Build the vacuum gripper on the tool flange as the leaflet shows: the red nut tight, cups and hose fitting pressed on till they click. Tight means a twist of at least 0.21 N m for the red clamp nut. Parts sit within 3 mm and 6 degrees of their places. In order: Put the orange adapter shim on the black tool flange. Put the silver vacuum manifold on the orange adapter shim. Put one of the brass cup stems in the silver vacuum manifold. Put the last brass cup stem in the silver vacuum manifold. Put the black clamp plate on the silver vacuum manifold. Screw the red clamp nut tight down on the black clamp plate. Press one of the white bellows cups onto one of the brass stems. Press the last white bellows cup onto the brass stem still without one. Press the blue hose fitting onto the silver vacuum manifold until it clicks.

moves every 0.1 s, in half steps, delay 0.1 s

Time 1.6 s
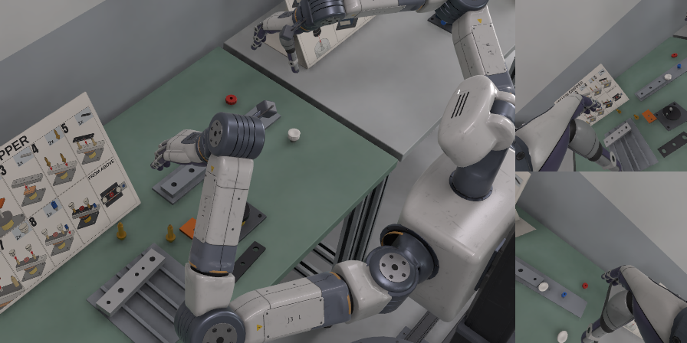C550 R526789585500600500424500565096t515488623i521606624m504606625r487607622l472604602e625748593 L486764473500600500576500435096t515512623i521394624m504394625r487393622l472396602e495778404

hold
R500496500 L500496500
R500488500e500488500 L500488500e500488500
R500476500e500474500 L500476500e500476500
R500462500e500462500 L500464500e501462497
R502454499e500456500 L502454499e499456503
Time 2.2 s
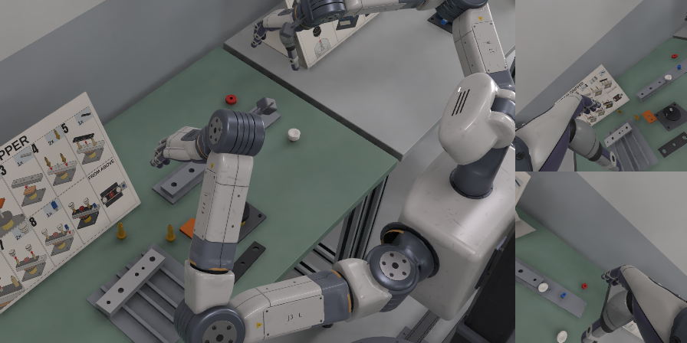C550 R526786585500600500424500565096t515488623i521606624m504606625r487607622l472604602e625746593 L486762473500600500576500435096t515512623i521394624m504394625r487393622l472396602e495775404

R500444500e499452498 L500444500e498450505
R500446500e499452498 L500446500e499450507
R500452500e499456498 L500452500e499454503
R500460500e500458500 L500460500e500458500
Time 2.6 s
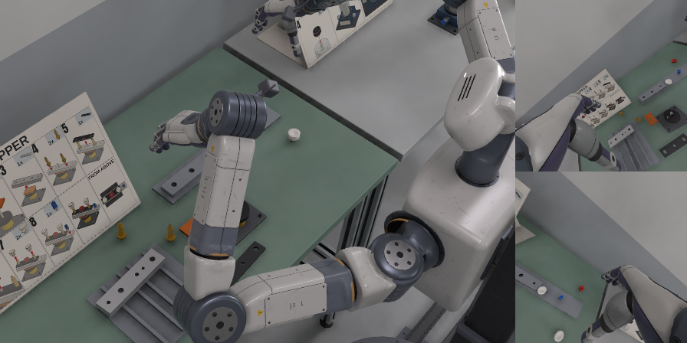C550 R526776585500600500424500565096t515488623i521606624m504606625r487607622l472604602e625736593 L486751473500600500576500435096t515512623i521394624m504394625r487393622l472396602e495766405

R500458500e500458500 L500458500e500458500
R500460500e500458500 L500460500e501460497
R500458500e500458500 L500456500e500458500
R500460500e500458500 L500460500e499458498
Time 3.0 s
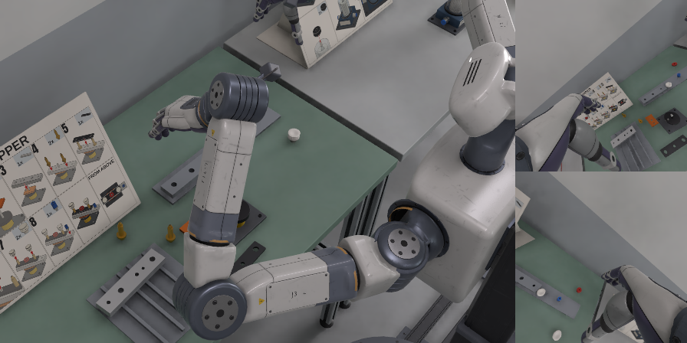C550 R526767585500600500424500565096t515488623i521606624m504606625r487607622l472604602e625727593 L486742473500600500576500435096t515512623i521394624m504394625r487393622l472396602e495757405

R500458500e500458500 L500458500e500458500
R500458500e500458500 L500458500e500458500
R500458500e500458500 L500458500e500458500
R500460500e500458500 L500460500e501458497
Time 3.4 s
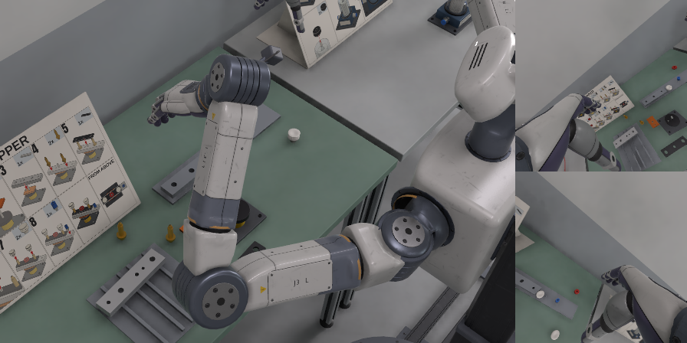C550 R526758585500600500424500565096t515488623i521606624m504606625r487607622l472604602e625719593 L486734473500600500576500435096t515512623i521394624m504394625r487393622l472396602e495748405

R500460500e500460500 L500460500e501460497
R500462500e500462500 L500462500e500462500
R500462500e500462500 L500462500e500462500
R500464500e500462500 L500464500e499462498
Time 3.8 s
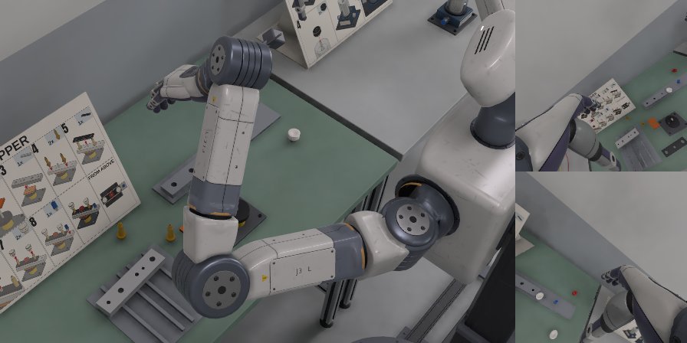C550 R526750585500600500424500565096t515488623i521606624m504606625r487607622l472604602e625711593 L486726473500600500576500435096t515512623i521394624m504394625r487393622l472396602e495740405

R500470500e499464503 L500470500e502466495
R500480500e499472503 L500480500e503474492
hold
hold
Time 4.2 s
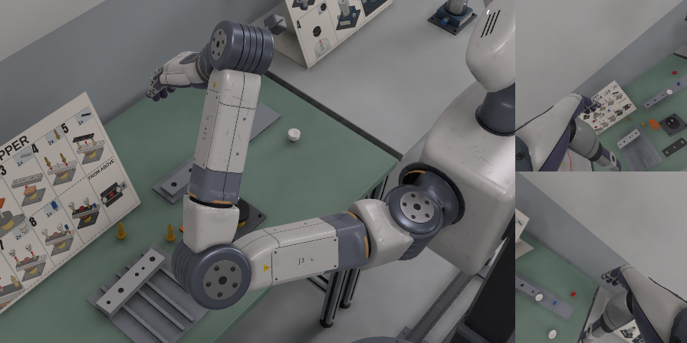C550 R526744585500600500424500565096t515488623i521606624m504606625r487607622l472604602e625703593 L486719473500600500576500435096t515512623i521394624m504394625r487393622l472396602e495733404

hold
hold
hold
hold
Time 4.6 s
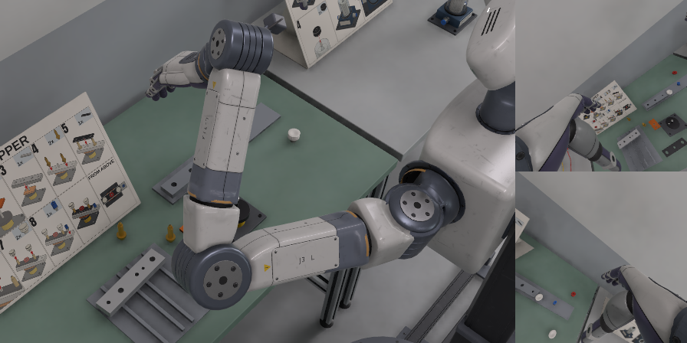C550 R526744585500600500424500565096t515488623i521606624m504606625r487607622l472604602e625703593 L486719473500600500576500435096t515512623i521394624m504394625r487393622l472396602e495733404

B500505503
B500516509
B500530516
B501543524
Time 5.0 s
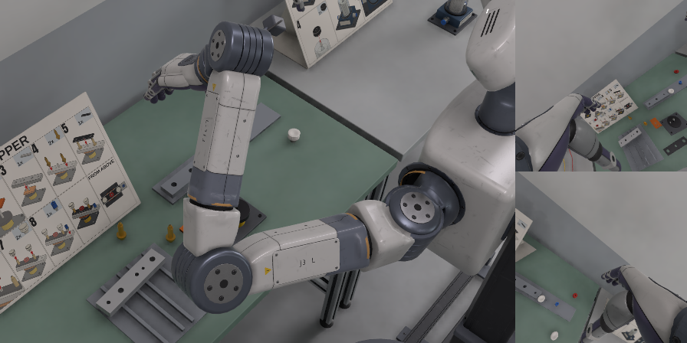C550 R525744583500600500424500565096t515488623i521606624m504606625r487607622l472604602e622703591 L485719471500600499576500435096t515512623i521394624m504394625r487393622l472396602e494733400

B502554530
B502560533
B504562533
B506560533
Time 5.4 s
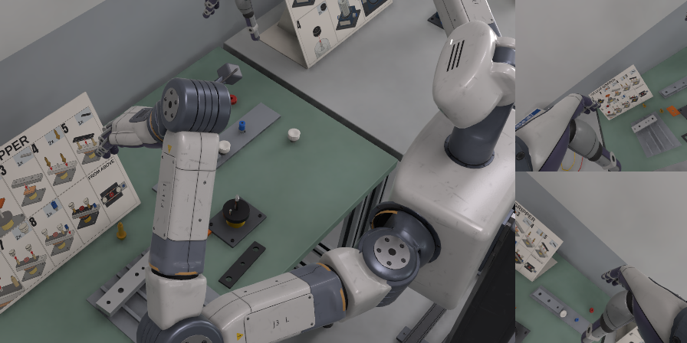C550 R500744557500600500419500558096t515488623i521606624m504606625r487607622l472604602e598703575 L470720443500600500581500442096t515512623i521394624m504394625r487393622l472396602e486733374

B506552529
B506543524
B506531518
B503517510
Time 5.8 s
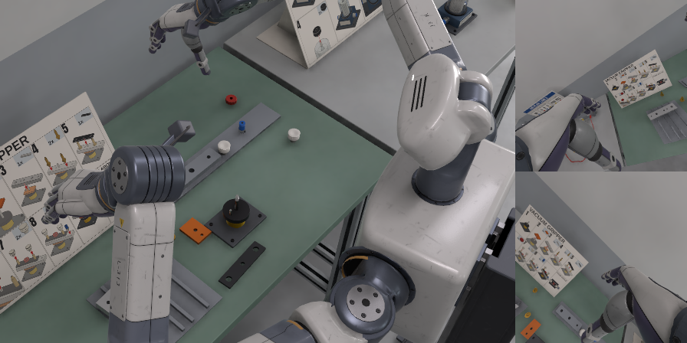C550 R474744527500600500414500550096t515488623i521606624m504606625r487607622l472604602e572703556 L454720410500600500586500450096t515512623i521394624m504394625r487393622l472396602e478733347

hold
hold
hold
hold
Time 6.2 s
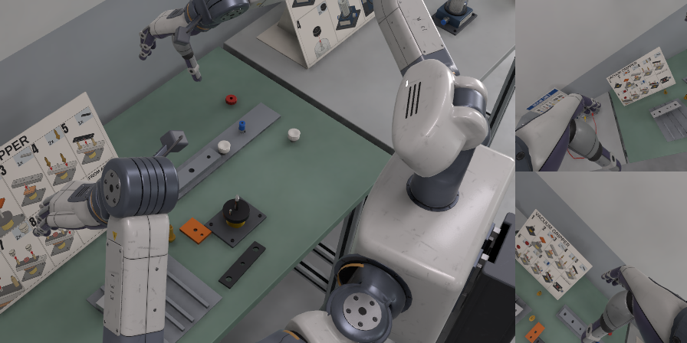C550 R473744525500600500413500549096t515488623i521606624m504606625r487607622l472604602e567703552 L454719408500600500587500451096t515512623i521394624m504394625r487393622l472396602e477733341

hold
hold
hold
hold
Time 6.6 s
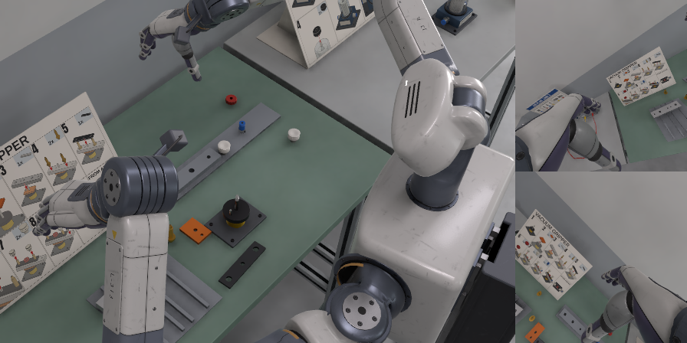C550 R472744525500600500413500549096t515488623i521606624m504606625r487607622l472604602e567703552 L453720408500600500587500451096t515512623i521394624m504394625r487393622l472396602e477733341

hold
hold
hold
Ri499500500m500493500r500499500
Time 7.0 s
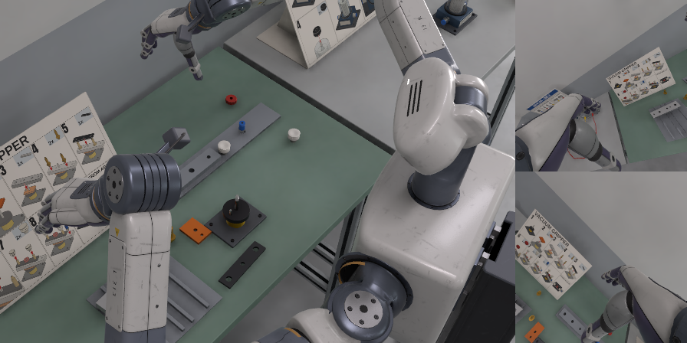C550 R472744525500600500413500549096t515488623i521606624m504606625r487607622l472604602e567703552 L454719408500600500587500451096t515512623i521394624m504394625r487393622l472396602e477733341

Ri497500500m500467494r500480501l501492504
Ri495500500m501444473r501448487l503463506
Ri495500500m502448456r502437457l507439486
Rm502470460r502456447l506444457
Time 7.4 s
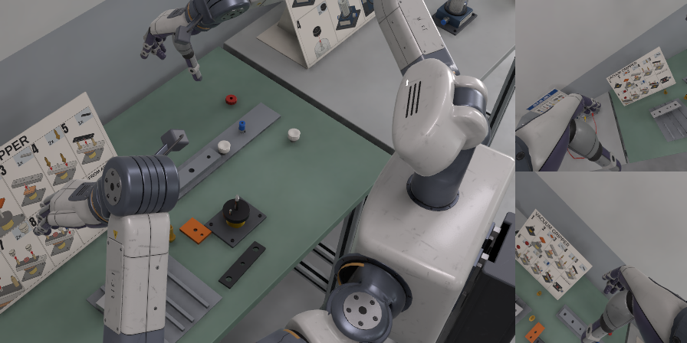C550 R472744525500600500413500549080t515488623i517605624m505561611r488570618l473581609e567703552 L454719408500600500587500451096t515512623i521394624m504394625r487393622l472396602e477733341

Rm501491477r502484459l505472452
Rm501498492r501498486l501496471
Rm500500494r500500498l500501493
Rr500500498l500500498
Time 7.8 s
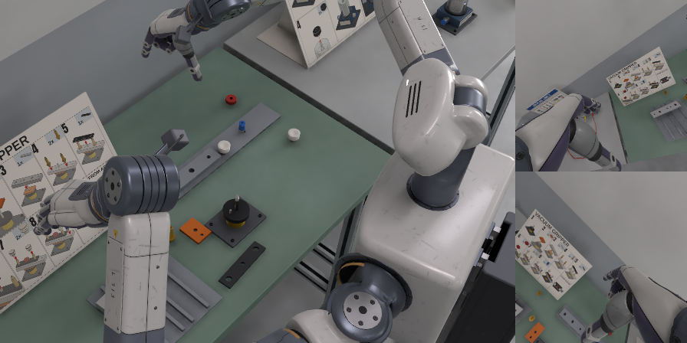C550 R472744525500600500413500549072t515488623i515605624m506544579r490540569l479539562e567703552 L454719408500600500587500451096t515512623i521394624m504394625r487393622l472396602e477733341

Rr500500498l500500498
Rr500500498l500500498
Rr500500498
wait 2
R503524496500506500500t500502501i500496501
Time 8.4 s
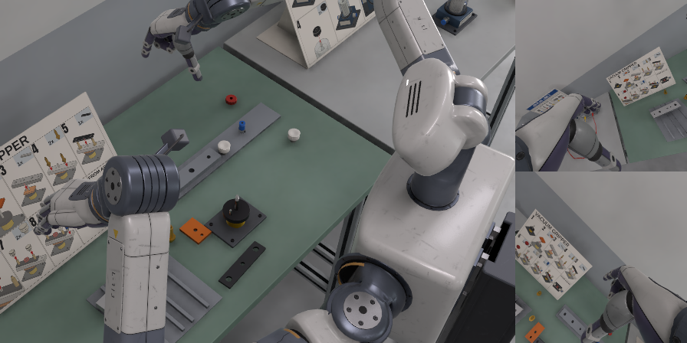C550 R472744525500600500413500549072t515488623i515605624m506544574r490540566l479539560e567703552 L454719408500600500587500451096t515512623i521394624m504394625r487393622l472396602e477733341

R507550492500514500500t500512502i500483499
R509578486500526500500i500483498
R511596483500536500500t500513501i500486493
R514610479500546500500i500491489
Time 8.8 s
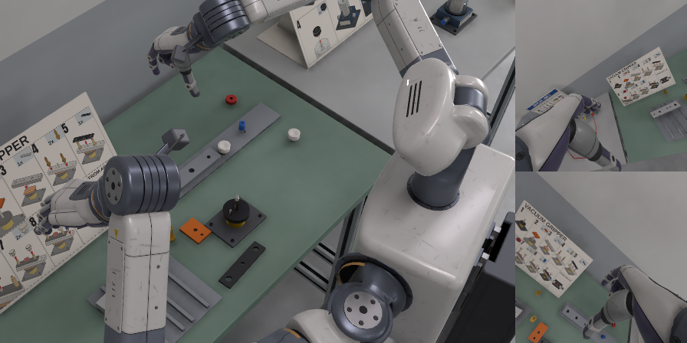C550 R474755523500600500420500560054t515497625i515588623m506544574r490540566l479539560e566705552 L454719408500600500587500451096t515512623i521394624m504394625r487393622l472396602e477733341

R513616477500554500500i500496492
R515620477500562500500t500501497i500496492e432526465
R514620479500566500500t500505493i500498495
R514618479499568498500t500510486
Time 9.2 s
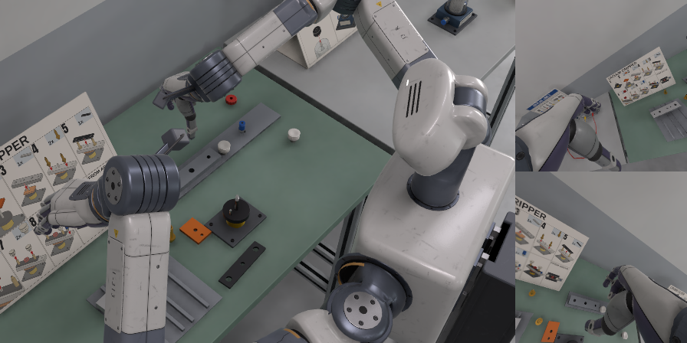C550 R477779519500600500449500586043t515504624i515581612m506544574r490540566l479539560e555710548 L454719408500600500587500451096t515512623i521394624m504394625r487393622l472396602e477733341

R514616479499568498500t501512491i500497500l500500499
R514612479502568499500t501513500i502489497m500500498r500501498l500501498
R514614479500568500500t500498500i500500499m500499500r500501500l500501500
R514616479500568500500t499499495i500502500m500500501l500500501
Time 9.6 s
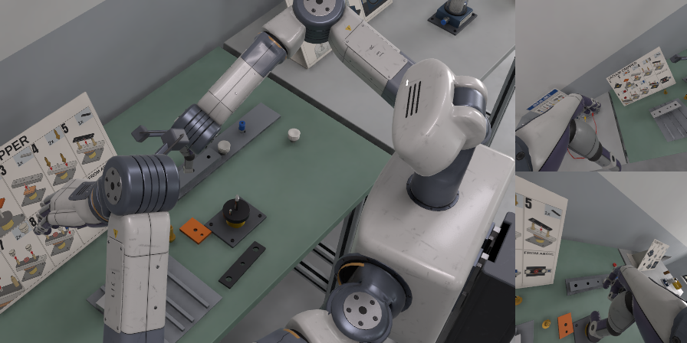C550 R480803514500600500495500600026t516518616i516573609m506544573r490540565l478539559e540721540 L454719408500600500587500451096t515512623i521394624m504394625r487393622l472396602e477733341

R514616479500566500500t499496492i499506501m500500501r500500501
R516620478500564500500
R515616481500558500500t500499497i500501500
R515612481500550500500
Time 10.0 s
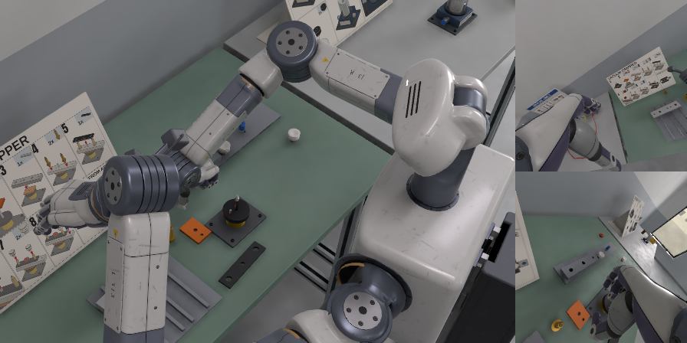C550 R482827510500600500540500592031t515515609i516579609m506544574r490540566l478539560e531740532 L454719408500600500587500451096t515512623i521394624m504394625r487393622l472396602e477733341

R511600483500540500500
R508584489500528500500
R506560495500518500500
R503534496501510502500
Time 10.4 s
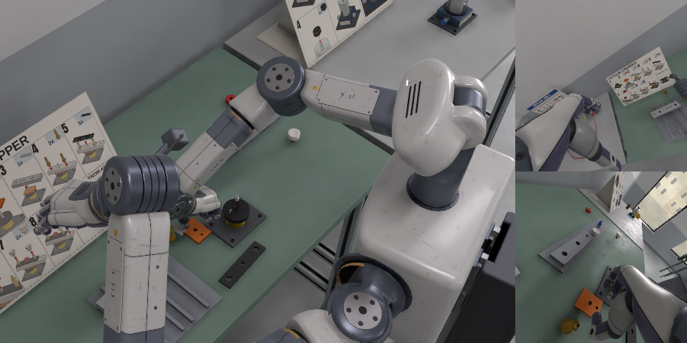C550 R484844507501600500561500579032t516514608i516579609m506544574r490540566l478539560e528757525 L454719408500600500587500451096t515512623i521394624m504394625r487393622l472396602e477733341

hold
hold
hold
R501518502
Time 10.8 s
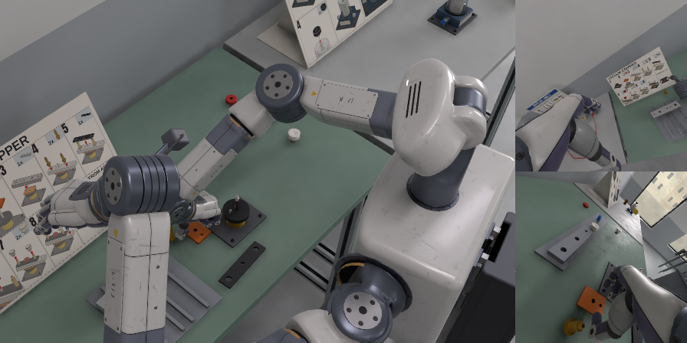C550 R485849507500600500565500576032t516514608i516579609m506544574r490540566l478539560e528760524 L454719408500600500587500451096t515512623i521394624m504394625r487393622l472396602e477733341

R499536503
R500542500
R498532501498500501500
R500518500
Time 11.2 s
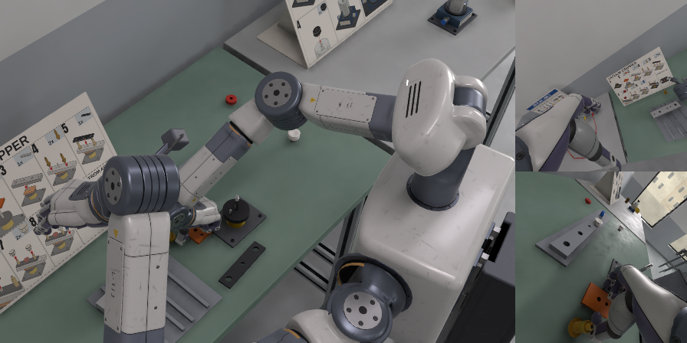C550 R485855507500600500565500576032t516514608i516579609m506544574r490540566l478539560e528763522 L454719408500600500587500451096t515512623i521394624m504394625r487393622l472396602e477733341

hold
hold
Ri499502502
hold
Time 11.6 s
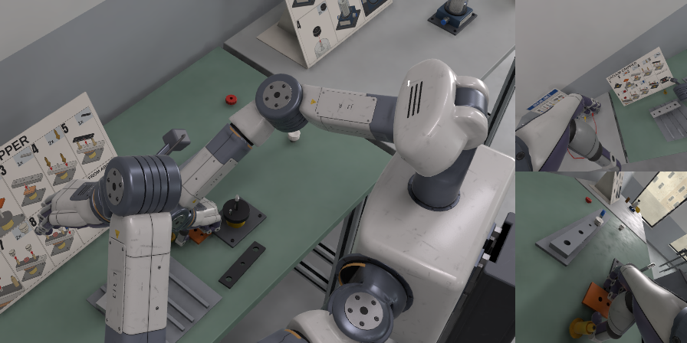C550 R485855507500600500565500576031t516514608i516578607m506544574r490540566l478539560e528764522 L454719408500600500587500451096t515512623i521394624m504394625r487393622l472396602e477733341

Rt501505498i501495500
hold
hold
Rt500505500i500496501
R499506498t500504500i500496501
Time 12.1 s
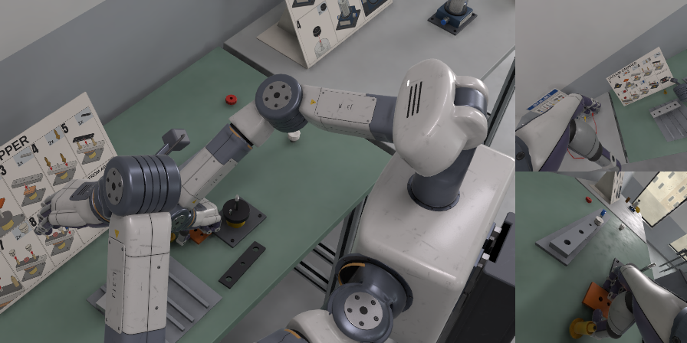C550 R485856507500600500565500576026t516518607i517575606m506544574r490540566l478539560e528765522 L454719408500600500587500451096t515512623i521394624m504394625r487393622l472396602e477733341

Rt500499500i500500501
Rt500501499i500498499m500500499r500500499l501500499
Rt500504499i500495499m500500497r500500497l501500497
Rt500503500i500497500
Rm500500497r500500497
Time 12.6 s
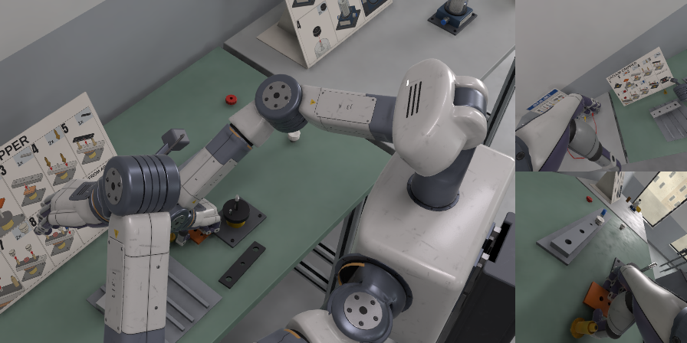C550 R485856507500600500565500576024t516519606i517573607m506544574r490540566l479539560e528765522 L454719408500600500587500451096t515512623i521394624m504394625r487393622l472396602e477733341

Rt501504499i501496499m500500497r500500497l500500497
Ri500495499m500500497
R502504499m500500497r500500497
Ri500495499m500500497r500500497l501501498
R502496499
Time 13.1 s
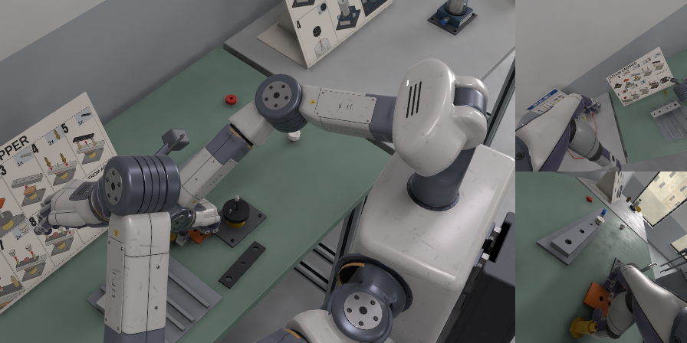C550 R484856507499600500564501576024t516519606i517574607m506544568r490540561l479539555e528765522 L454719408500600500587500451096t515512623i521394624m504394625r487393622l472396602e477733341

R502490499m500500497r500501497l501501498
R502484499
R502478499t500505499i501494499m500500497l500501498
R500468500500496500500
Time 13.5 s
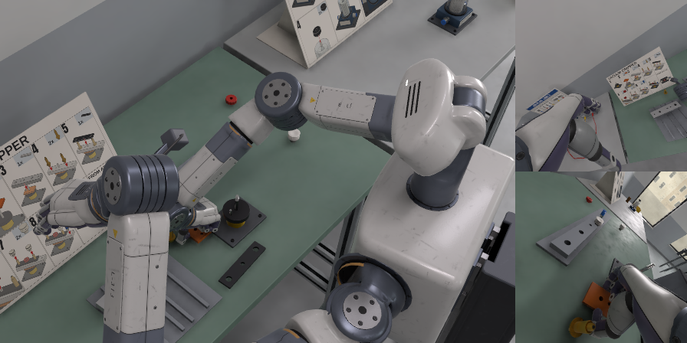C550 R485855507500600499564501576024t517519607i517573607m506544565r490541558l479540553e528764523 L454719408500600500587500451096t515512623i521394624m504394625r487393622l472396602e477733341

R501456502500492500500i501495499m500501498r499501499l499501499
R503436505500484500500t499502499i500497499m500501500r499502499
R508418512500478500500m500500502r499501501l500500501
R519404524500468500500m500500503r500500502l501499502
